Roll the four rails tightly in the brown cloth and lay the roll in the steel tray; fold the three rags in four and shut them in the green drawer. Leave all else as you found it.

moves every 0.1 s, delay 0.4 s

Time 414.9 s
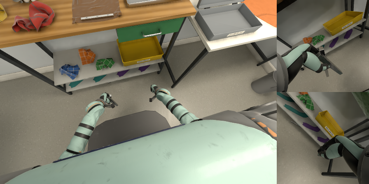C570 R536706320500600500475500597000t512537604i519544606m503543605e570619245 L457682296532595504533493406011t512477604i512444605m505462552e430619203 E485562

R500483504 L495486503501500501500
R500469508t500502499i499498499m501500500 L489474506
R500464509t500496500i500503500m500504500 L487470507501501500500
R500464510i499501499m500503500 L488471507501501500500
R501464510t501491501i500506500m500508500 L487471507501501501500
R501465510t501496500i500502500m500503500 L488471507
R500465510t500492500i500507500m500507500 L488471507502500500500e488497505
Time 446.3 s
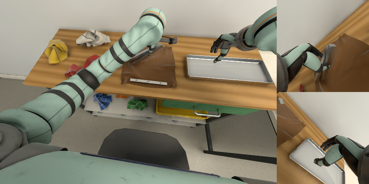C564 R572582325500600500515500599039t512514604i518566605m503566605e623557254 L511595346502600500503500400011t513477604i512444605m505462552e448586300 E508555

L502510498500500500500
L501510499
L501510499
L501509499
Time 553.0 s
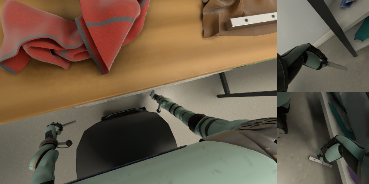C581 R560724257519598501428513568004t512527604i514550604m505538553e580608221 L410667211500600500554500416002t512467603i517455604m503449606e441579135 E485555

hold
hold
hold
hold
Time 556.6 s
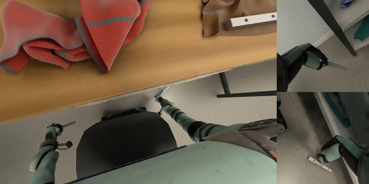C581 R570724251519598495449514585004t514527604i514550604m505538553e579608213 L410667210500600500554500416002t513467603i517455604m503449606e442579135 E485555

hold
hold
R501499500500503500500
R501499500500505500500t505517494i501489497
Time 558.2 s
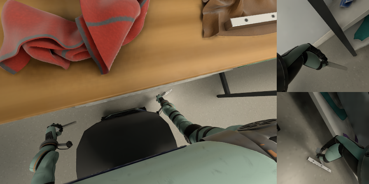C581 R572724251518598492466514593004t514528604i513551605m505538553e574608210 L410667210500600500554500416002t513467603i517455604m503449606e442579135 E485555

R501498500499506500500
R501498500499506500500
R502499500500505499500
R501499500500505499500
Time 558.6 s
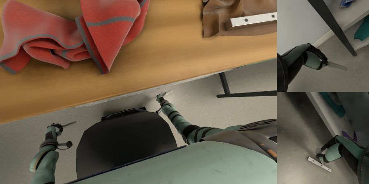C581 R572724251517598491473514595004t514528604i514551605m505538553e572608210 L410667210500600500554500416002t513467603i517455604m503449606e442579135 E485555

R501499500500505500500
R501498500500505500500
R501498500
hold
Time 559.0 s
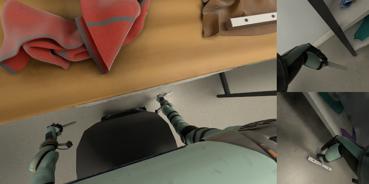C581 R573724251517598489482514597004t514528604i514551605m505538553e569609209 L410667210500600500554500416002t513467603i517455604m503449606e442579135 E485555

R500499500500501500500
hold
hold
B499500500
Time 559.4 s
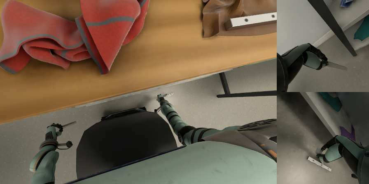C581 R573724251516598488487514598004t514528604i514551605m505538553e568609209 L410667210500600500554500416002t513467603i517455604m503449606e442579135 E485555

B490498500
B477495500
B467493500
B466493500
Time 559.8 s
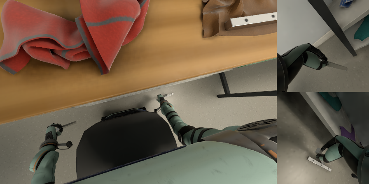C581 R573724251516598488487514598004t514528604i514551605m505538553e568609209 L410667210500600500554500416002t513467603i517455604m503449606e442579135 E485555

B476495500
L500500502
Rt503517493i501488496
hold
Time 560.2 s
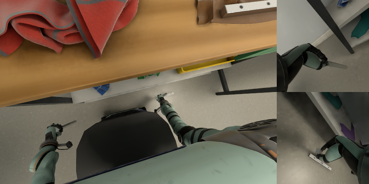C581 R573724251516598488487514598004t513528604i514551605m505538553e569609207 L410667210500600500554500416002t513467603i517455604m503449606e442579133 E485555

hold
hold
hold
Rt503515494
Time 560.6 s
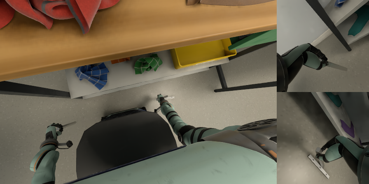C581 R573724251516598488487514598003t515528604i513551605m505538553e568609209 L410667210500600500554500416002t513467603i517455604m503449606e442579135 E485555

hold
hold
R500498502500497500500
R500498504500493500500
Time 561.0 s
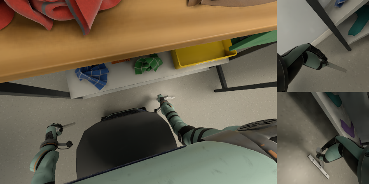C581 R573724251516598488487514598003t514529604i513552605m505538553e568609209 L410667210500600500554500416002t513467603i517455604m503449606e442579135 E485555

R499498505500492500500
R500498505500492500500i502486495
R500498505500491501500
R501498504500492501500t500514495
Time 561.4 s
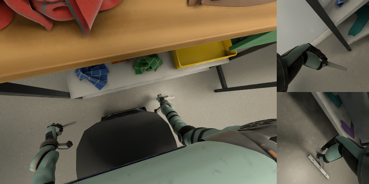C581 R573724252516598489484514598003t515529604i513552605m505538553e570609209 L410667210500600500554500416002t513467603i517455604m503449606e442579135 E485555

R505494504500495501500
R510489505501499502500
R512487504 Lt497490496
R512487505501500502500
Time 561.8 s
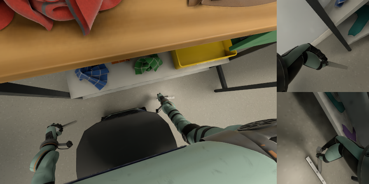C581 R573723254517598491472514595002t516530604i513552605m505538553e573609211 L410667210500600500554500416002t513467603i517455604m503449606e442579135 E485555

R512487504501500502500
R512488504501500503500t498513495i503485495
R512489504502501503500
R513490504502502503500
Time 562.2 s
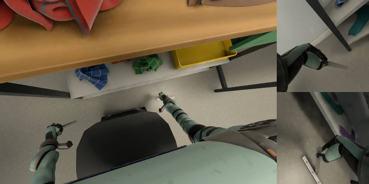C581 R576720256516598492469513594002t516530604i513552605m505538553e580607209 L410667210500600500554500416002t513467603i517455604m503449606e442579135 E485555

R513490503502503503500
R513490503502503503500
R513490504502502503500
R513490504502502503500
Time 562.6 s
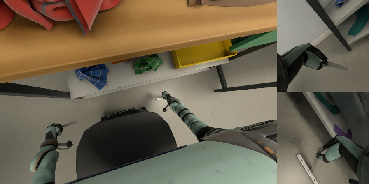C581 R581715258512599494469510594002t516530603i514552605m505538553e588604208 L410667210500600500554500416002t512467603i517455604m503449606e442579135 E485555

R511491503
R509491501501502502500
R507491501502502502500
R507491501502502502500
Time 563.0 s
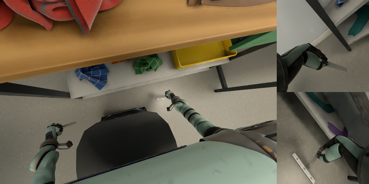C581 R587712259508600496472506596002t514530603i514552606m505538553e594601208 L410667210500600500554500416002t512467603i517455604m503449606e442579135 E485555

R507492501501502502500
R507492501501501502500
R507492501502501502500t500512496i501484494
R507492500502502502500
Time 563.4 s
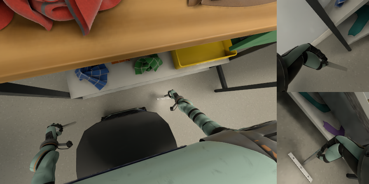C581 R591709260504600498475503597002t514530603i514552606m505538553e598598208 L410667210500600500554500416002t512467603i517455604m503449606e442579135 E485555

R506494496
R504497492
R503498491500501500500
R502498490
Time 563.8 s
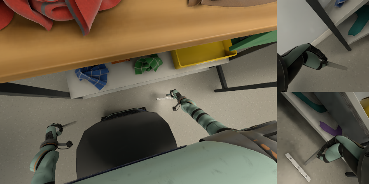C581 R594706261501600500477500597002t514530603i514552605m505538553e602596208 L410667210500600500554500416002t512467603i517455604m503449606e442579135 E485555

R502498490
R503498491500501500500
R503498491
R503498490
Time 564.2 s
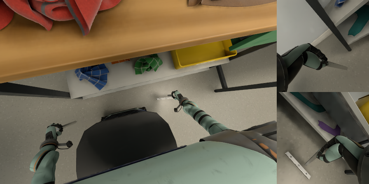C581 R596705258500600500479500598003t513529604i513552605m505538553e603595206 L410667210500600500554500416002t512467603i517455604m503449606e442579135 E485555

R503498490
R503498490500501500500
R503498490
R503498491500501500500
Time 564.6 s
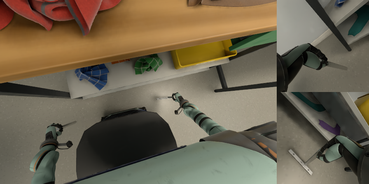C581 R597705254500600500480500598003t513529604i513551605m505538553e603594204 L410667210500600500554500416002t512467603i517455604m503449606e442579135 E485555

hold
R500498498
hold
R500498500
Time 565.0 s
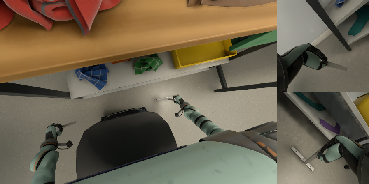C581 R598705249500600500481500598003t513529604i513551605m505538553e603593201 L410667210500600500554500416002t512467603i517455604m503449606e442579135 E485555

hold
R500499500500501502500
R501500500500502503500
R501501500500503504500
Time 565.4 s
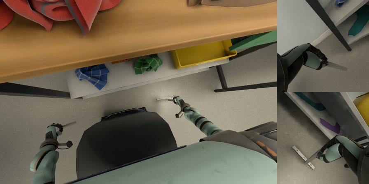C581 R599705248500600500481500598003t513529604i513551605m505538553e603593201 L410667210500600500554500416002t512467603i517455604m503449606e442579135 E485555

R502501500499503504500
R502501500499503504500
R501501501500503505500
R501501500500503505500
